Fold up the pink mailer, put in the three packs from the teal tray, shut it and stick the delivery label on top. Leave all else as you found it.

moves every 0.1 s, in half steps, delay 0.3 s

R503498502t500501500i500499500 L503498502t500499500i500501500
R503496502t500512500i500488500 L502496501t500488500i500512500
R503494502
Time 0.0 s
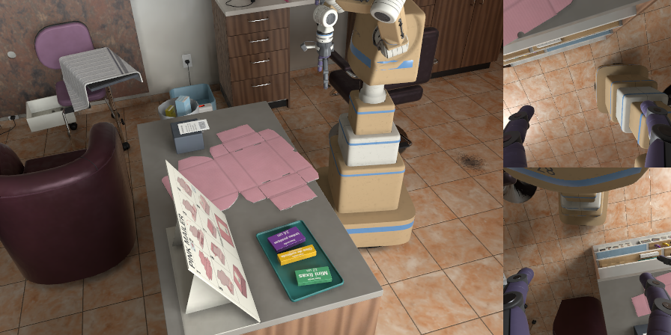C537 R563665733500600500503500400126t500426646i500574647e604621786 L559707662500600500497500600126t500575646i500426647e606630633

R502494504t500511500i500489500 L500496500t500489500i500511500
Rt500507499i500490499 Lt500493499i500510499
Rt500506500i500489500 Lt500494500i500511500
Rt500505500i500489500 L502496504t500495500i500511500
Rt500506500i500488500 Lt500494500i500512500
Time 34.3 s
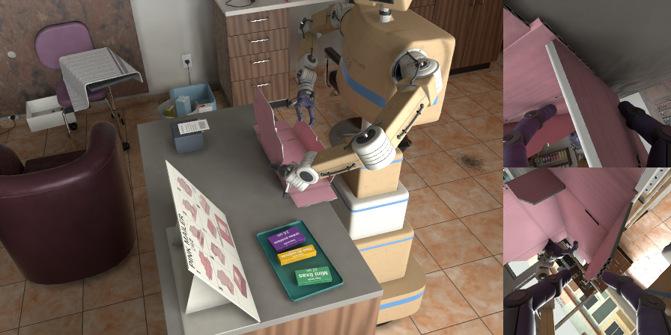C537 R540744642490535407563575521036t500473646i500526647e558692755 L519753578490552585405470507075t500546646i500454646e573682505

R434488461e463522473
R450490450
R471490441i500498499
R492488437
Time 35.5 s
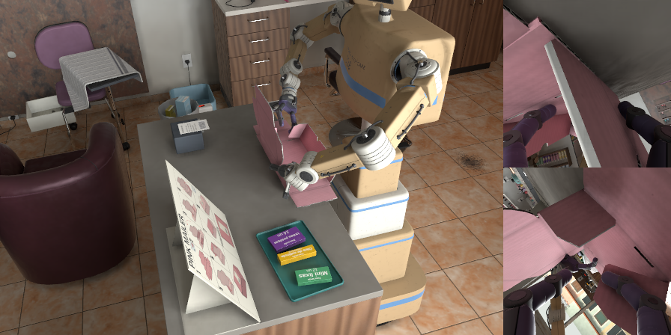C537 R522742630488532406562577518035t500473646i500525646e548699746 L519753578490552585405470507075t500546646i500454646e573682505

R506506529500498497500t500488500i500514500 L512528501t500497500i500498501
R512514561501498496500t500485500i500521500 Lt500492500i500511500
R520524587501502496500i500522499 Lt500486499i500520498
R526530599504506495500i500517499 L504524501t500487499i500515499
R531536593499512494500i500503500 Lt500491500i500508501
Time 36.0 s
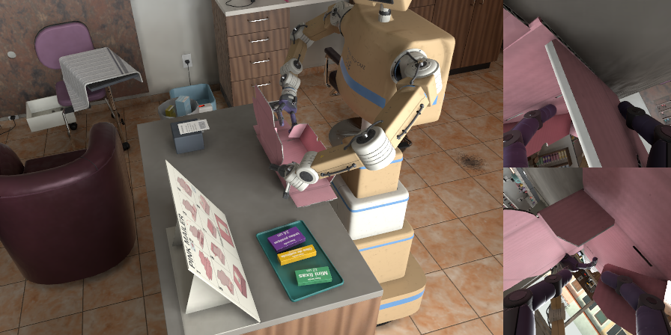C537 R522743632488532406562576519038t500472646i500526647e549698747 L519753578490552585405470507075t500546646i500455646e573682505

R536540579496518492500i500496500 Lt500494500i500499502
R542542561493522492500 Lt500497500i500491503
R543544549493526492500i500495500 Lt500498500i500489503
R540546537490530493500 Lt500499500i500487503
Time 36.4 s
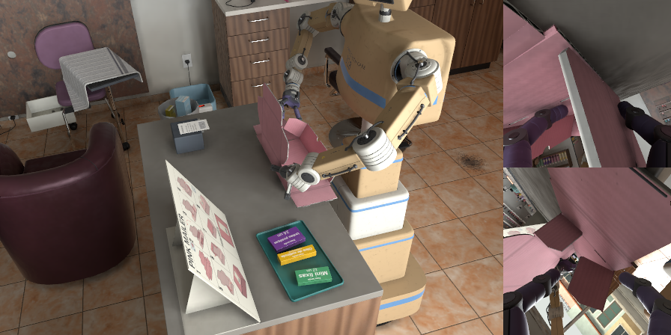C537 R527749652485534407566574516073t500459646i500548646e557689756 L520755578489553584405469507057t500545646i500471644e573683505

R535546523489532494500 Lt500499500i500486503
R529548514486532495500 Lt500499500
R522546507485534494500 Lt500499500i500485503
R510540497486534489500
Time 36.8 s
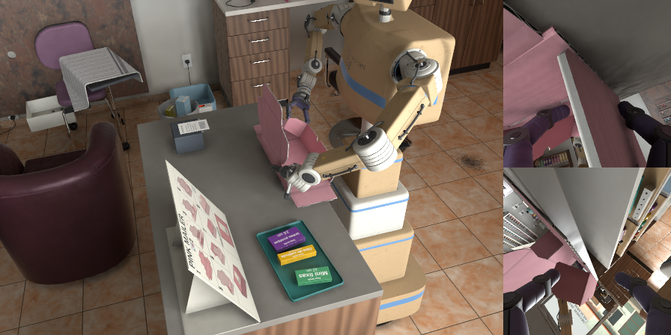C537 R535758663471530409571570500067t500458646i500542646e565690758 L520755578488552584405468507057t500546646i500472644e574683505

R499534492487534488500 Lt500499500i500484503
R490526487487532490500
R488518486486528492500
R492508491491518496500 Lt500499500
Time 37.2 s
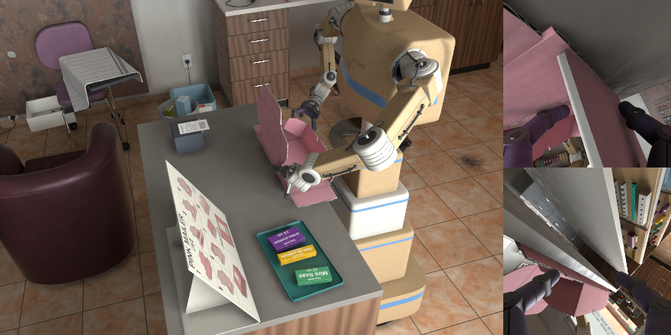C537 R539768665452523415573565477066t500458646i500541647e575703754 L520755578488553584405468507058t500546646i500472644e574683505

R499502494
hold
Lt500499500
hold
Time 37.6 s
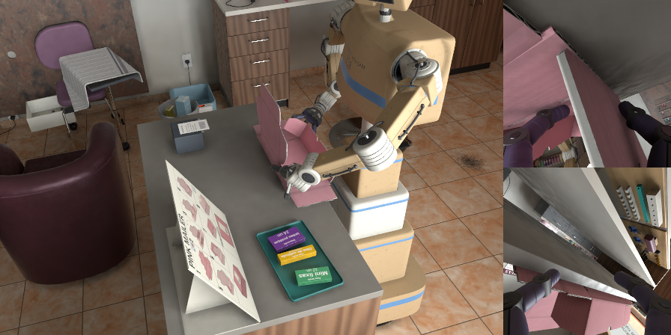C537 R536772663438519424570557458066t500458646i500541647e582711747 L520755578488553584405468507059t500547646i500471644e574683505

hold
R490494493494510501500
R481488489490520500500 Lt500499500
R480486493492516501500
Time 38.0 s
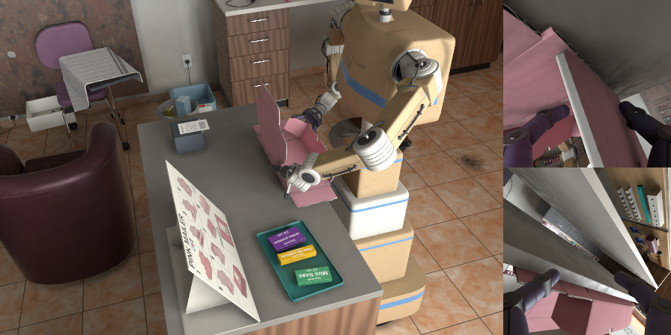C537 R536772663438519424570557457066t500458646i500541647e583711747 L520755578488553584405468507059t500547646i500471644e574683505

R487482500495504504500
R493448500493496510500
R500410493492492514500
R509400482501482508500
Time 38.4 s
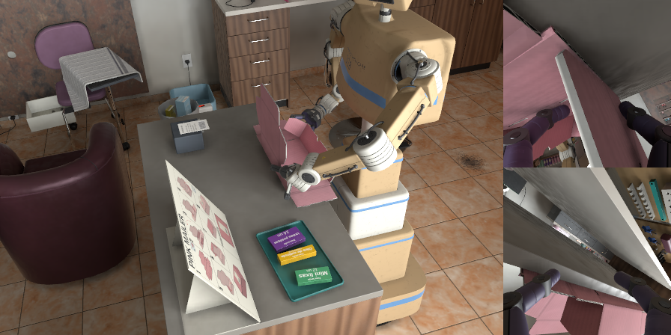C537 R532770662431515429565555448066t500458646i500541647e585714744 L520755578488553584405468507059t500547646i500471644e574683505

R514408471510470503500
R518424459514464501500
R522438449516464502500
R524454443516464502500
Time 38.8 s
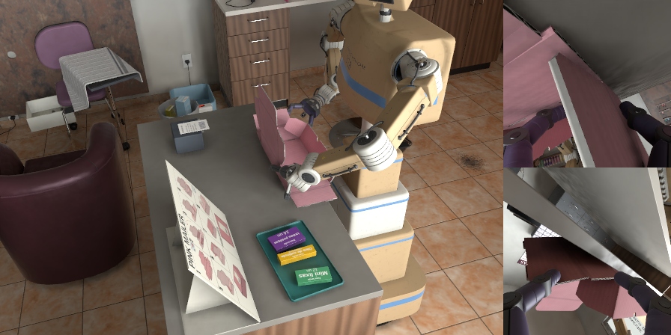C537 R533753659437511423567559454066t500459646i500541647e581707750 L520755578488553584405468507060t500548646i500471644e574683505

R520468443515462504500
R500480440515464506500e446494490
R479488437515466506500
R468490442517470500500t500501500
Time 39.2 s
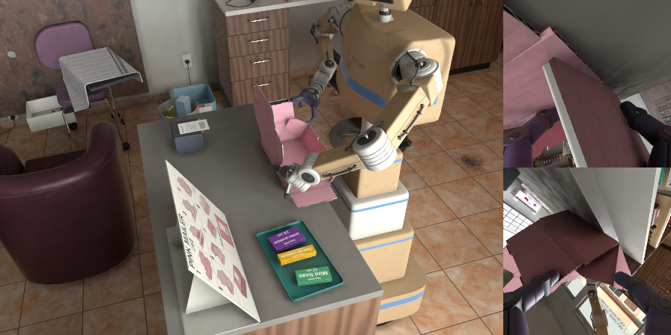C537 R537742648458520411575563479067t500457646i500541647e571697757 L519755578488553584405468507061t500548646i500471644e574683505

R466492452522474494500t500501500
R472494464526480489500
R475498469528484486500
R483502473530486483500i500497500
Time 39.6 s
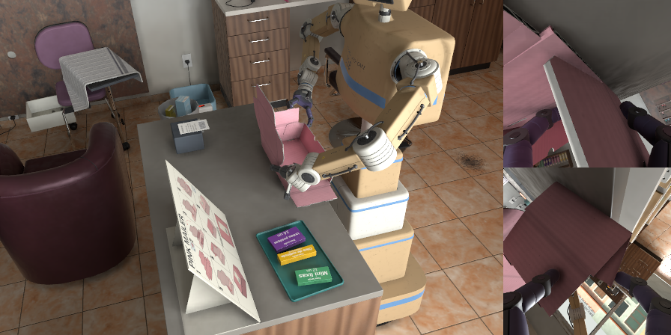C537 R534740636479530407576565504068t500458646i500542646e559697753 L519755578488553584405468507061t500548646i500471644e574683505

R488506476533488482500t500501500i500497500
R491510481536492482500t500505500i500492500
R492512484537496483500t500508499i500486499
R492512487537496483500t500509499i500484499
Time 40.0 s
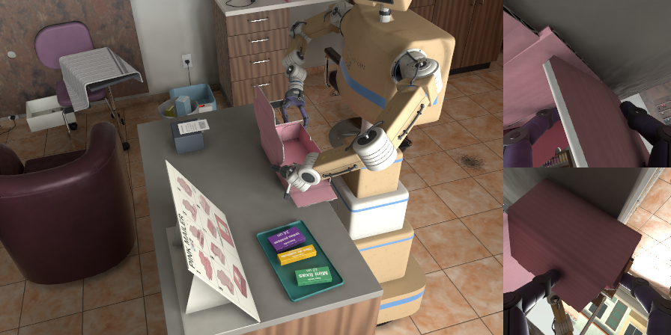C537 R530740631493549413580555525069t500459646i500545646e547696747 L519755578488553584405468507061t500548646i500471644e574683505

R494512491537496483500t500505500i500490500
R493512492537496483500t500504500
R493514492539496484500t500501500i500495500
R492514497540496487500t500499500i500496500
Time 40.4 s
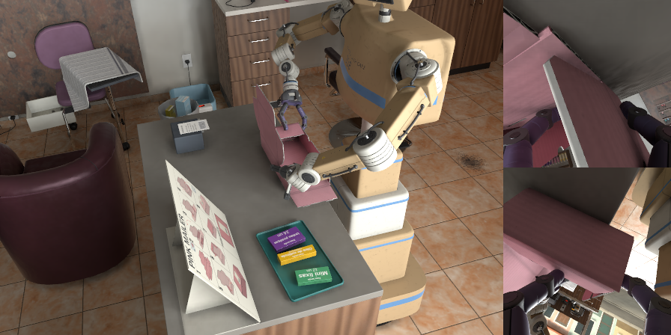C537 R529743629504570428584537540059t500465645i500540646e533693735 L519755578488553584405468506061t500548646i500471644e574683505

R496514502538494489500i500497500
R501512506536490492500t500498501i500497500e461458421
R508510509534486495500t500498501i500497500e467452431
R512506514527478500500i500498500e474450441
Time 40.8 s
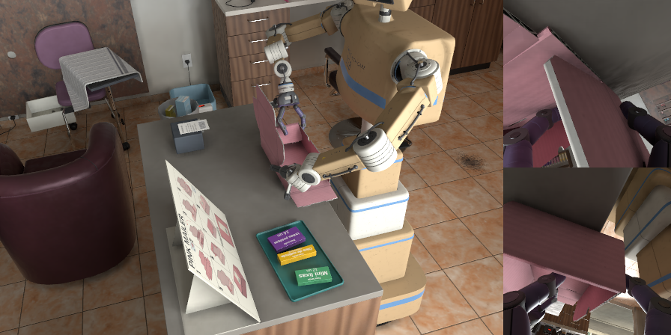C537 R528746629514585449585516550058t500466645i500541647e521688719 L519755578488552584405468506061t500548646i500471644e574683505

R514504515521470505500i500498500e480452450
R510502513517468507500t500497500i500502500e483448455
R506502512517466507500t500497500e487446450
R494500508519468511500e491440438
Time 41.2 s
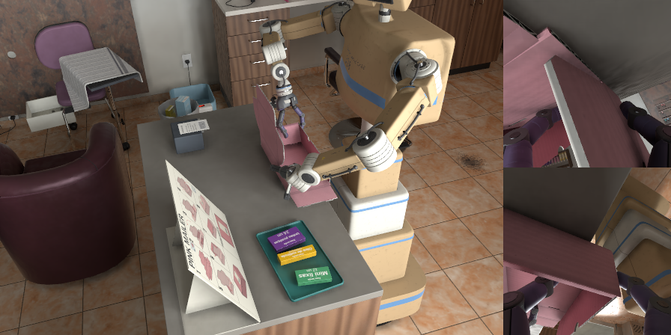C537 R529748631519593470578504563061t500461646i500539647e514679706 L519755578488552584405468506061t500548646i500471644e574683505

R483500503522474514500e494436424
R475502497525492513500e503442422
R472504494524508511500e506454425
R474502495521522508500e512462437
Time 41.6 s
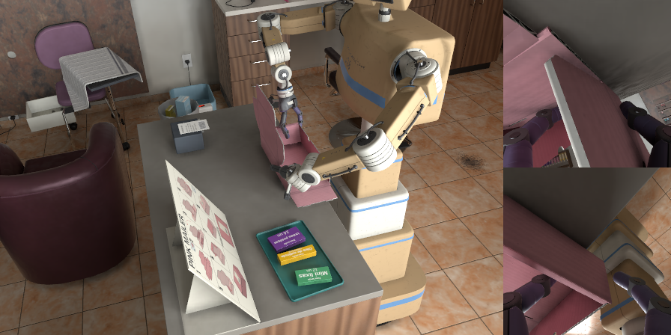C537 R529748633517598486561501580066t500457646i500540647e511667695 L519755578488552584405468506061t500548646i500471644e574682505

R480502497516532505500t500501500e511480456
R487502500509538504500e505496476
R492502501505540506500e500506493 Le500502503
R494502505502538507500t500501500
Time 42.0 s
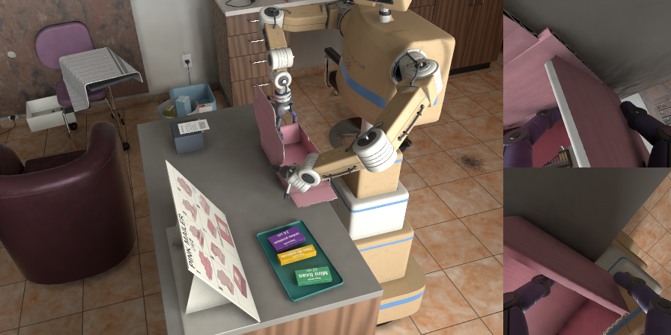C537 R523749632510599502566492574067t500457646i500540647e512657680 L519755578488552584405468506061t500548646i500471644e574683505

R497504508501534506500e498504506
R495504506499534504500e499492504
R498506503499530504500i500497500e498494503
Rt500498500i500496500
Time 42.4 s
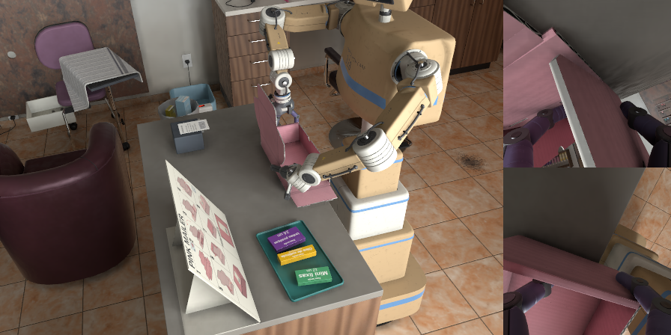C537 R522749632507600503582493557067t500460646i500543646e513656678 L520755578488552584405468506060t500549646i500472644e573682505

R500502500499514502500t500497500i500494500
R500502500499514502500i500493501
Ri500493501
Rt500496501i500492501
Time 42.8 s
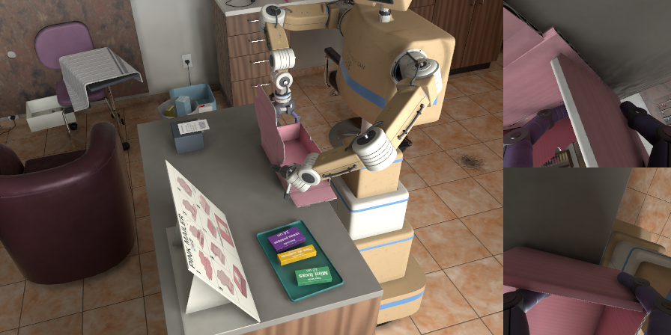C537 R521750632506600502587494549068t500460646i500544646e513654678 L519755578488552584405468507060t500548646i500472644e573682505

R498502499499512502500t500493500i500495501
R498504499499498502500t500492500
R498504499499482502500t500492500
R500494500499474502500
R503480500499476502500t500501500i500499500
R503460500499484502500t500503500i500503500
R500444500
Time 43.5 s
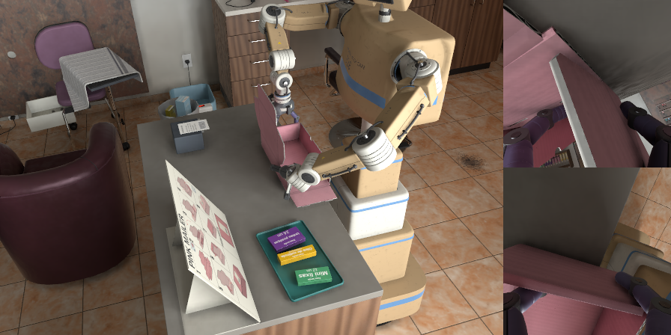C537 R521750632505600503583494556072t500453646i500541647e513654677 L519755578489552584405468507060t500548646i500472644e573682505

R499440502t500502500i500504499
R499446502498502499500
R497468500494514498500
R498488499491528498500
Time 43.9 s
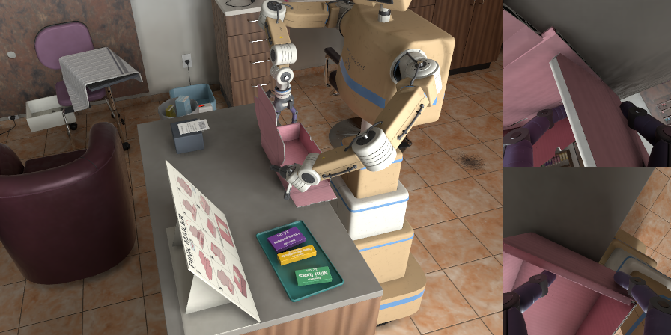C537 R521743632504600503575495565071t500454646i500542647e513649678 L519755578488552584405468507060t500548646i500472644e573682505

R498500499490536497500
R497500498487540498500
R496498499488540499500
R497500500490538497500
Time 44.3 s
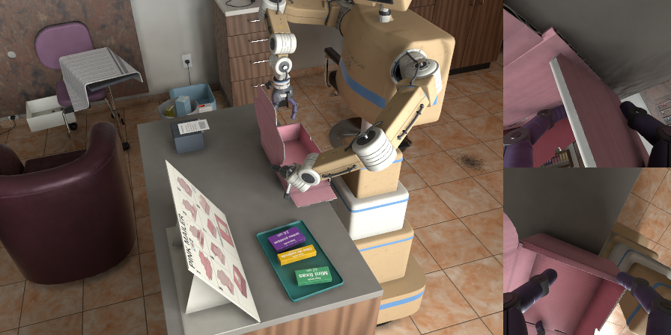C537 R520736632505600499582497558073t500455646i500544646e513645682 L520755578488552584405468507060t500548646i500472644e573682505

R500508500491526498500
R502516501496514499500
R502518501497506500500
R502516501e501506496
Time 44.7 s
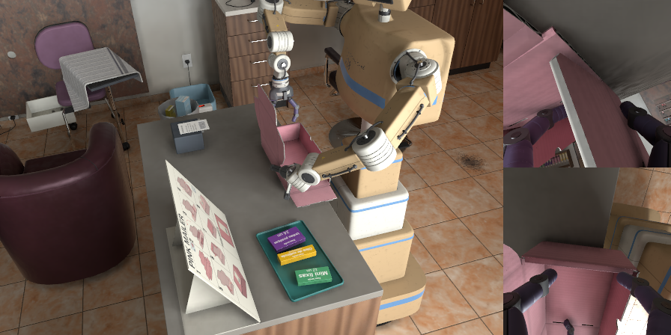C537 R519736631504599489595499533073t500455646i500544646e512648689 L519755578488552584405468507060t500548646i500472644e573682505

R502520501i500499501
R502524501i500499502
R500528503
R502530504t500500501i500498503
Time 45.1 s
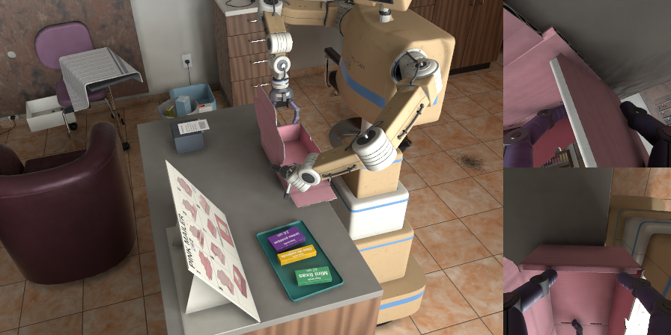C537 R519738631504599486596500526073t500455646i500545645e511650690 L520755578488553584406468507060t500548646i500472644e573682505

hold
Ri500497503
R500500500500500500500 L500498500500500500500
Ri500496504
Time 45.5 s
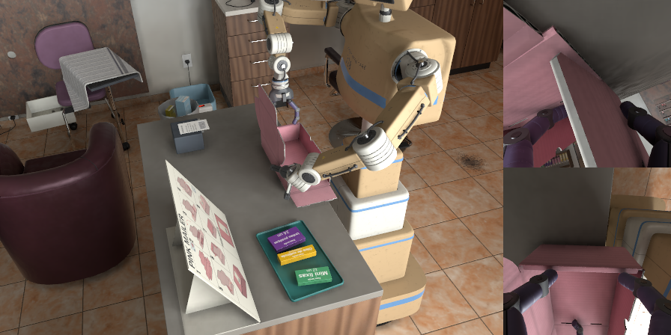C537 R519738631504599486596500526073t500456645i500546645e511650690 L520755578488553584406468507060t500548646i500472644e573682505

Rt500501501
R505502504t500501500 Lt500497500i500489501
Ri500497501
Rt500500499 Lt500499500i500486501
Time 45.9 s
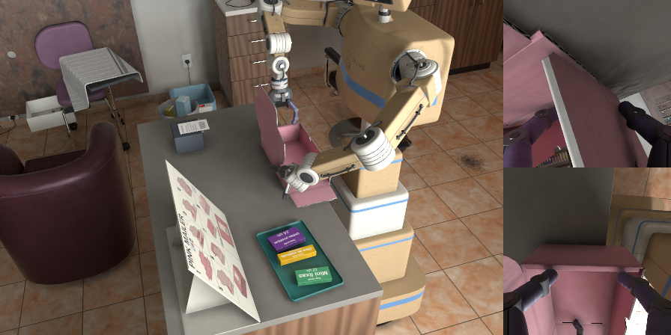C537 R518738630505599486596499526073t500455646i500545647e511650690 L519754578489552585405469507062t500546646i500468645e573682505

Ri500498500 Lt500499500i500484501
Li500482501
Ri500498499 Li500480501
Lt500499500i500478501
Li500477500
Lt500499500i500476500
L508506503i500475500
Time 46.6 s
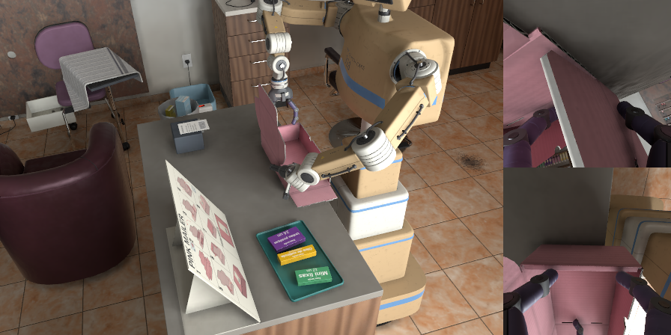C537 R519738631505599486597499526071t500456646i500543647e511650690 L519754578488552585406468507063t500545646i500466646e573682504

Li500474499
Li500473499
Li500472499
R502500501t500505500i500494500 Li500472499
R503490502t500512500i500488500 Li500472498
R506480499t500512500 Li500472498
R513480470497498500500t500507500i500493500 Li500471497
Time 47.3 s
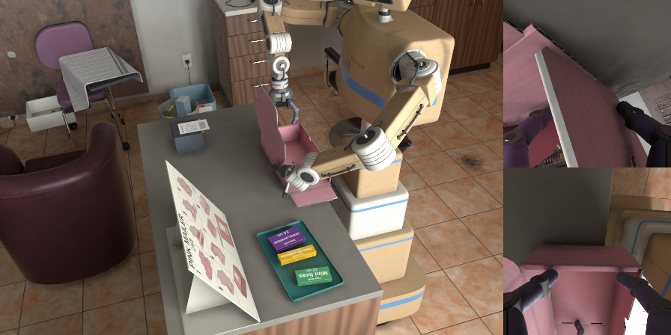C537 R519738631505599486597499526071t500456646i500544646e511650690 L518753578488552585406468507067t500544646i500460646e573682504

R516492435491498498500t500509499i500486498 Li500471497
R517516410488500496500t500503500i500497500 Li500471497
R517538406485500496500t500508499i500489498
R513562435t500499501i500502501
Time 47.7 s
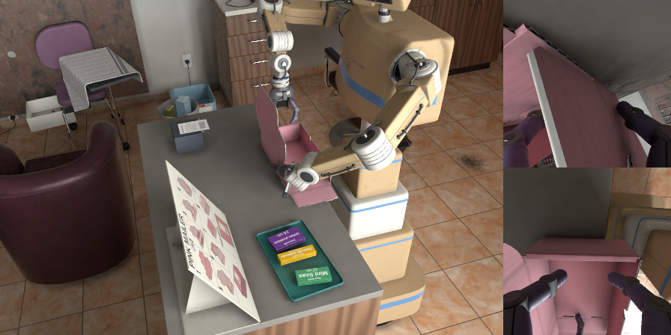C537 R520735627505599485596500527049t500468646i500533647e512648689 L518753578489552585406468507070t500544646i500458646e573681504

R507576470 Li500471497
R503570492
R502552501
R502534504
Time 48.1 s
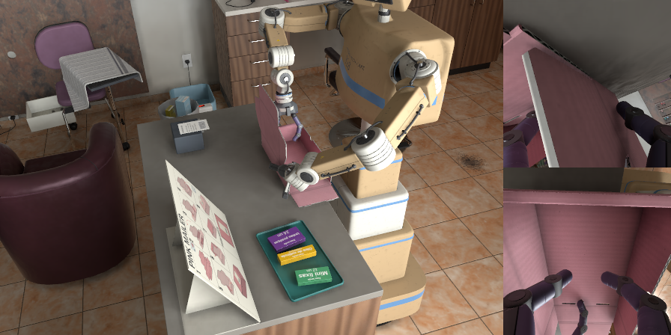C537 R523745610507597478596499527036t500473646i500525646e513656677 L518753578488552585406468507070t500544646i500457646e573681504

R502522504
R502516504
R502518504
R502520504t500499500e502508494
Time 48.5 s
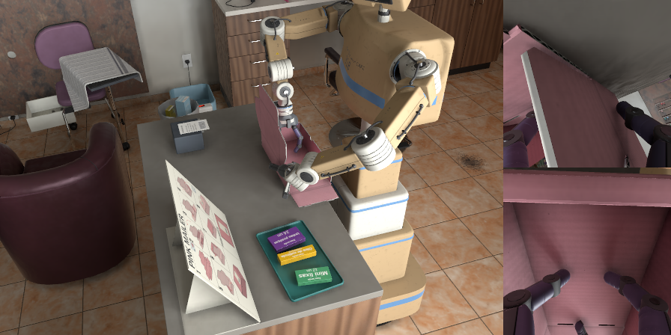C537 R523756609507597477596500527041t500471646i500529647e513665674 L518753578488552585406468507071t500544646i500456647e573681504

hold
hold
Ri500500502
L507510500t500495500i500488500
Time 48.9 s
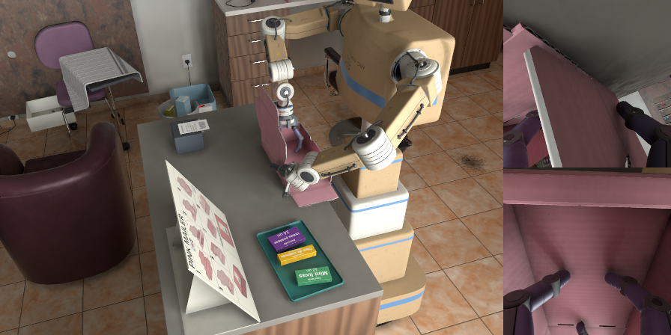C537 R523756609506597477596501527042t500471645i500529645e513665674 L519753578488552585406468507071t500544646i500456647e573681505

Rt500498502 L504496498t500488500i500507501
Ri500500503 L499480492t500488500i500510500
L498478479501488498500t500501500i500511500
L507488468506476495500i500512499
L513496460509470492500t500496499i500504499
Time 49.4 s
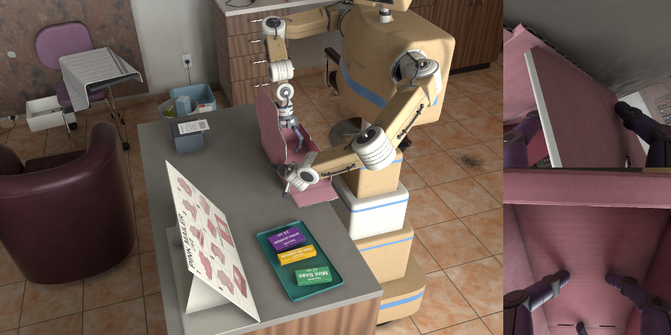C537 R523756609506597477596500527042t500471645i500529645e513664674 L519753578489552584405469507068t500540646i500456647e573681504

L512500457510470490500t500482497i500517496
Ri500500503 L511500458510470490500t500497500i500504500
L511500458510468490500t500496501i500504501
Rt500497502 L511500461510468490500t500496500i500505500
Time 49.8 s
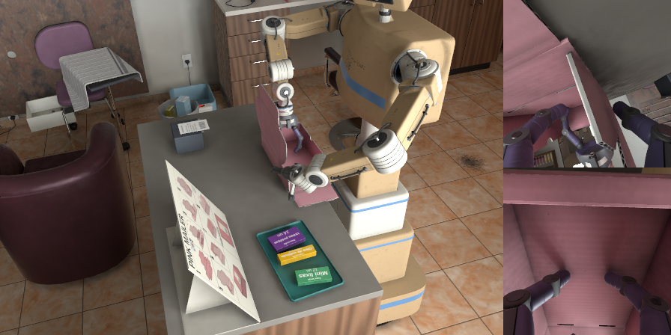C537 R523756609506597477596500527041t500471646i500529646e513664674 L519751572479550584404472493054t500539646i500468647e581681499

Rt500497501 L515500464512470491500t500482496i500520494
L535498483509476494500t500497500i500499500
Ri500501502 L556496509504484498500
L559496538502488501500t500507502
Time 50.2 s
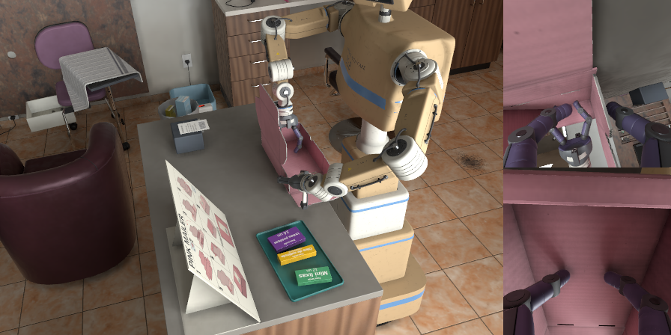C537 R523756609507597477596500527041t500471646i500528647e513664674 L521751563464547581407481470038t500529646i500475646e592683494

L548498556502488501500t500503501
Ri500502502 L529498569502490501500
L513498577502490501500
L492498574502490501500e473530520
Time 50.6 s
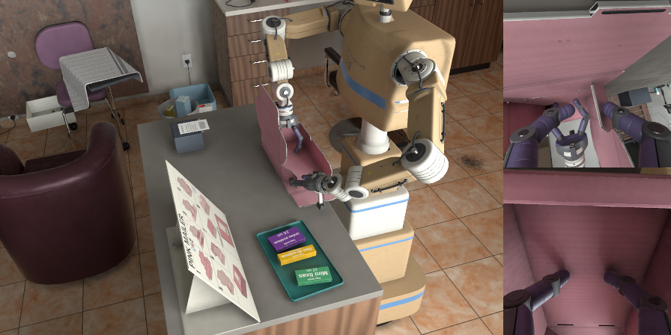C537 R523756609507597477596500527041t500471646i500528647e513664674 L530751563454545577411484456035t500528646i500476646e603683491

L476498567502488501500t500498499e463530523
L462498551502488501500t500498499
Ri500503502 L456498542502488501500t500498499
L469498522t500499500
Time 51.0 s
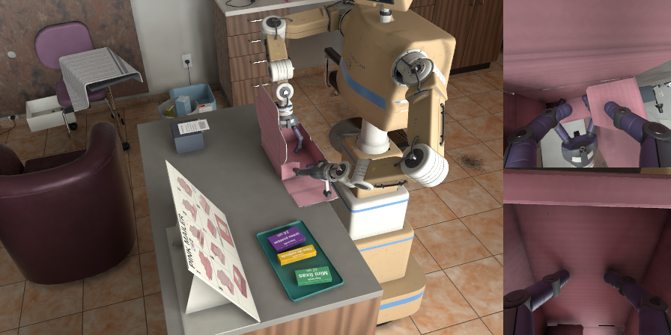C537 R523756609507597477596500527041t500471646i500528647e513664674 L533751577448544573415484449038t500529647i500474646e602688493

L491498506499498502500t500499500
L514494468494508508500
L530492433488520516500
Rt500496501 L541490414485526521500
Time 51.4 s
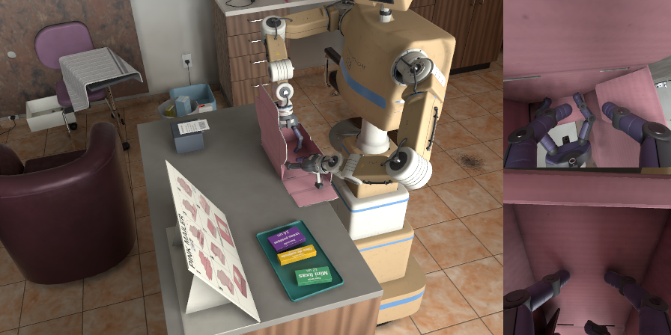C537 R523756609507597477596500527041t500471646i500529646e513664674 L525751586442542570419485443036t500526646i500474646e595694497

L551488408482528524500t500501500
L560488420482528524500
L566488432481528523500
L571488451482526524500
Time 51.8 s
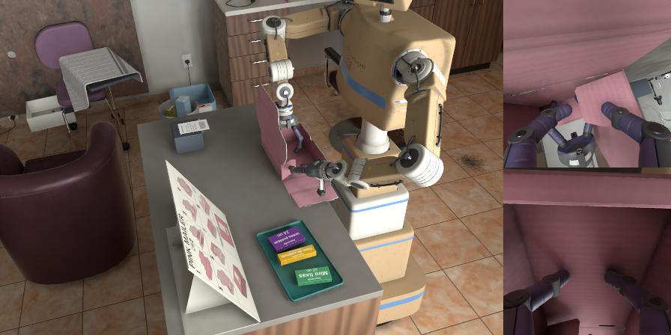C537 R523756609507597477596500527041t500471646i500529646e513664674 L530750574446542573416473454035t500525646i500474646e602687492

Ri500503503 L575488463484526525500
L569490484485526526500
Ri500504503 L562490504485526526500
L545490523485524526500
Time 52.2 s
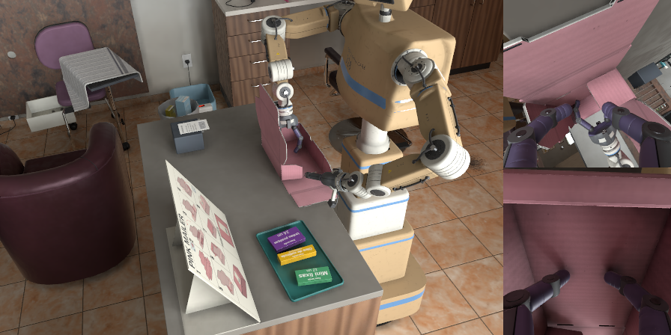C537 R523756609507597477596500527041t500471646i500529646e513664674 L543748559453544577415453475036t500526646i500474646e615677487

Rt500496502 L526490539485524526500
L505492554487524530500
L484492558490522530500
L459494535493516520500
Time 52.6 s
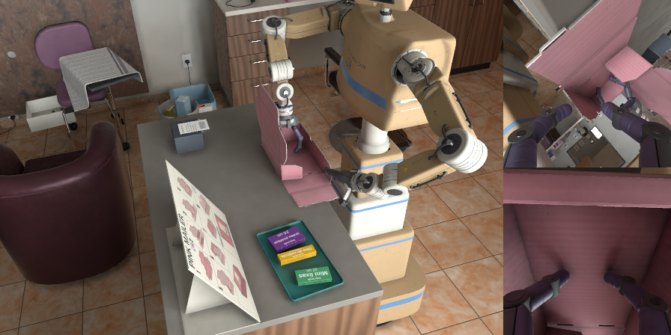C537 R523756609507597477596500527041t500470646i500528646e513664674 L556746559458544580424435496036t500526646i500474646e622673487

Ri500505502 L441494506496510509500e449512505
L433494503498508506500e444508506
L434494516498506506500
Rt500495501 L442494534496508505500
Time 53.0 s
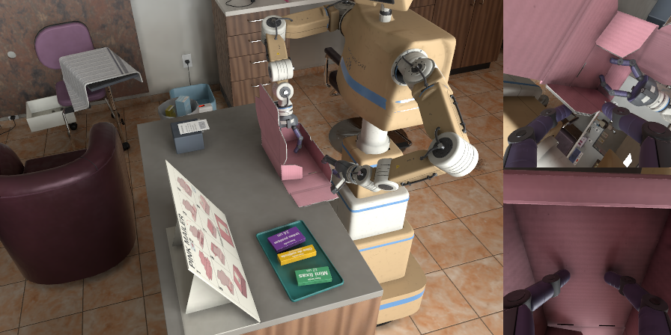C537 R523756609507597477596500527041t500471646i500529647e513664674 L553745568462542582438422512036t500526646i500474646e616677487

L452496551495512506500i500502500
L469496562494514508500
L488496566494516508500
Rt500494501 L506496566494518508500i500502500
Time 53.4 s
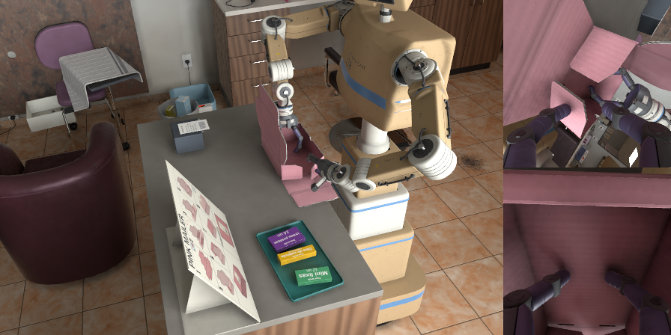C537 R523756609506597477596500527041t500471646i500529646e513664674 L540744571466542584442420516037t500526646i500473647e604679489

L518498560496518509500i500502500
L516500539497512508500
Ri500505503
hold
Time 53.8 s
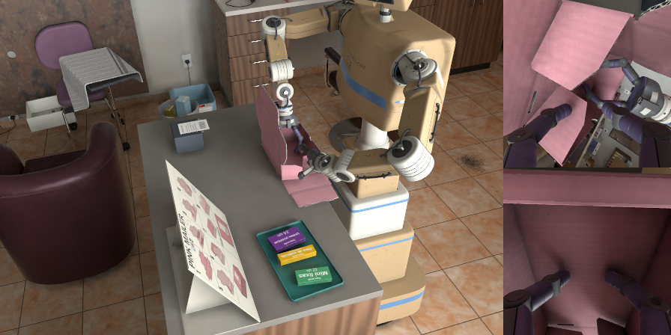C537 R523756609506597477596500527041t500471646i500529646e513664674 L536744584474544586449418526036t500526646i500474647e593683493

L502498501
hold
Rt500494502 Li500499500
hold
hold
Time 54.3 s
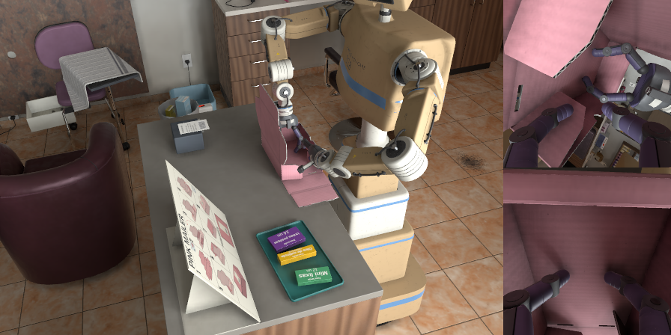C537 R523756609507597477596500527041t500471646i500529646e513664674 L538744589477544587453417530035t500526646i500475647e591684495

hold
Ri500506503 L500500503i500498500
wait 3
L509498477504488498500t500511500i500486500
Ri500507504 L519498451511474496500t500515501i500480500
L530502443514466495500t500514500i500478499
L539508447513466492500t500507500i500483499
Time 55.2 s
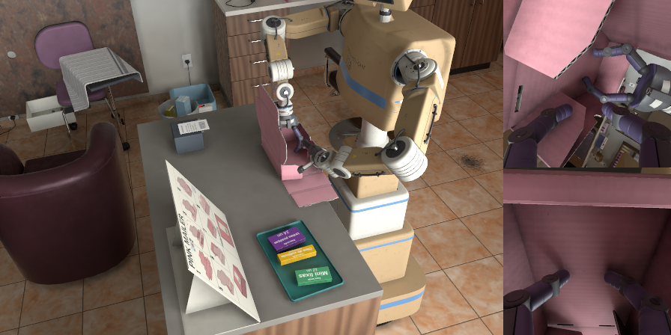C537 R523756609507597477596500527041t500471646i500529646e513664674 L538744589477544587453417530035t500526646i500474646e591684495

L549514454513466492500
Ri500508503 L555520463515466494500i500501500
L559528471518466493500i500507501
L559534477520464493500i500509501
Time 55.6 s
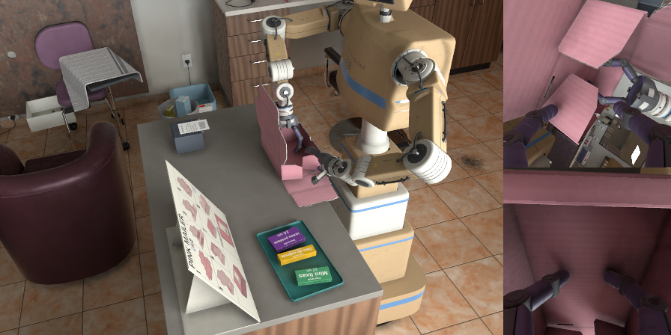C537 R523756609507597477596500527041t500470646i500528647e513664674 L544745578461538583445417512071t500541646i500454646e606683490

Rt500495502 L560542480519464494500
Rt500495501i500509502 L556548484518466496500
L550552487517466497500e520556527
Rt500495501 L543552489518464496500e518566536
